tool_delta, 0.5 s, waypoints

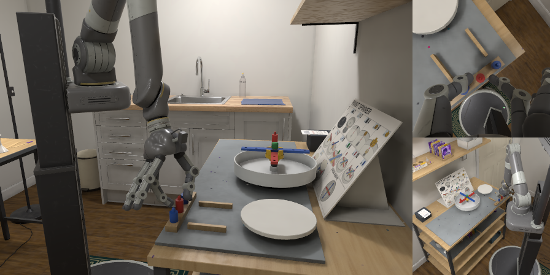R -80 348 738, 25 92 -32, -79 0 -61, 32, tips 0 -29 175, 30 124 157, 0 27 178, -30 124 157. Base. Camera 416, 0 25 97, 100 2 0

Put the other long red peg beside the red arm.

R494501514500500500501t500500500i500500500m500500500r500500500 B500500500
